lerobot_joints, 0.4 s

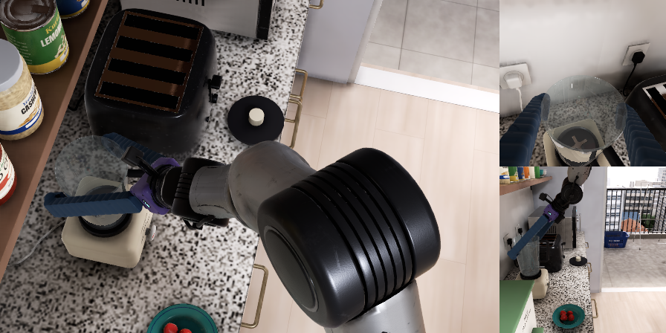R joints 47 35 118 132 21 30, 702 -551 265, 63 -28 -72, -41 -91 -1, 131. Torso joints 346. Camera 350 -34 1478, 4 -45 -89, -98 -20 6
{"j1.pos": 46.7, "j2.pos": 35.0, "j3.pos": 118.0, "j4.pos": 132.0, "j5.pos": 21.2, "j6.pos": 29.6, "grip.pos": 69, "t1.pos": 345.8}

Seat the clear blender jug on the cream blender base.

{"j1.pos": 46.5, "j2.pos": 35.7, "j3.pos": 118.1, "j4.pos": 133.4, "j5.pos": 21.4, "j6.pos": 28.2, "grip.pos": 64, "t1.pos": 345.9}
